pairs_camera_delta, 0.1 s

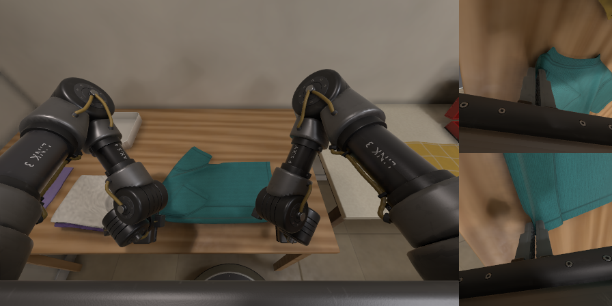R 157 221 620, 0 30 95, 0 -95 30, 5. L -233 222 619, 0 30 95, -1 -95 30, 4. Base. Head 0 52. Camera 648, 0 -61 -79

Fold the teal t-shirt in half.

R: position x=+0 y=+0 z=+0 rotation rx=+0.0 ry=+0.1 rz=-0.1 grip=+2 | L: position x=+0 y=+0 z=+0 rotation rx=+0.0 ry=-0.1 rz=+0.0 grip=-2 | base forward=+0 left=+0 turn_left=+0.0 | head pan=-0.1 tilt=+0.0
